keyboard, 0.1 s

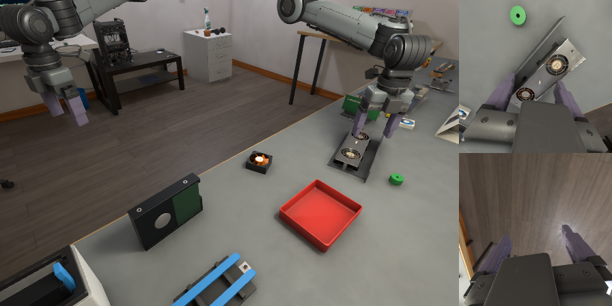R -415 295 544, 0 100 0, -88 0 48, 94. L 397 344 554, 1 100 0, -100 1 9, 74. Base. Camera 439, 0 61 80, 100 -1 0

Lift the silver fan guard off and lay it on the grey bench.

L> a3 f2 w8 e8
